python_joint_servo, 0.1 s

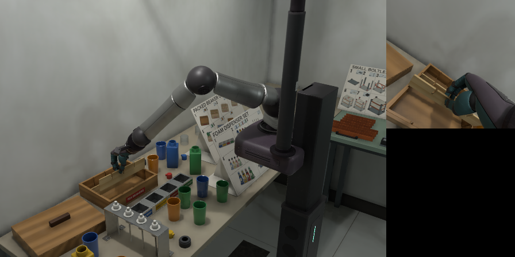R joints -65 67 -29 80 -39 12 95, 558 398 130, 10 2 -100, 99 2 10, 0, tips 15 40 124, 24 53 125, 6 54 125, -10 43 56, -21 40 52. Torso joints 879. Base. Camera -637 1313 1026, 59 -69 -43, -76 -65 0
arm.servo_j([-1.128, 1.171, -0.510, 1.399, -0.688, 0.214, 1.653])
arm.gripper.move(0.000)
arm.move_thumb(0.015, 0.040, 0.124)
arm.move_index(0.024, 0.053, 0.125)
arm.move_middle(0.006, 0.054, 0.125)
arm.move_ring(-0.010, 0.043, 0.056)
arm.move_little(-0.021, 0.040, 0.052)
torso.move(0.879)
base.move(0.000, 0.000, 0.000)

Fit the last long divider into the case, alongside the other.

arm.servo_j([-1.129, 1.182, -0.509, 1.390, -0.679, 0.227, 1.663])
arm.move_thumb(0.016, 0.056, 0.118)
arm.move_index(0.021, 0.045, 0.121)
arm.move_middle(0.005, 0.046, 0.121)
arm.move_ring(-0.010, 0.042, 0.056)
arm.move_little(-0.021, 0.040, 0.053)
